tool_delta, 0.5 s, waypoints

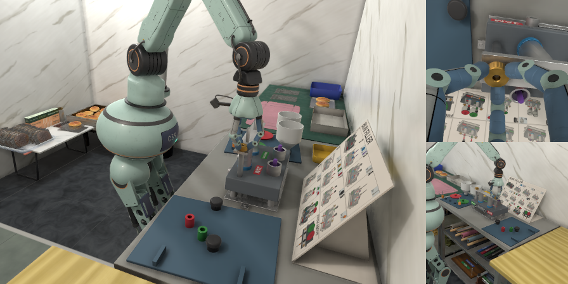R 106 350 778, 1 100 0, 67 0 74, 21, tips 0 -18 146, 15 10 146, -17 11 146. Base. Camera 543, 2 41 91, 100 -5 0

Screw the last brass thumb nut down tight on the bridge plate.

R499499499500500624485t500520489i475485483m525481483 B500500500
